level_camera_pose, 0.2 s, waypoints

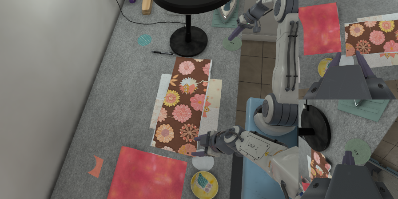R 285 941 775, -47 88 -2, 88 47 2, 0. L 43 841 180, -46 88 13, 26 0 97, 49. Camera 984, -15 89 42, 99 17 0
R571735444453588498588547502000 L511710295454588513526500597049

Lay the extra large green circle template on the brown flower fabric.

R571739444453588498588547503000
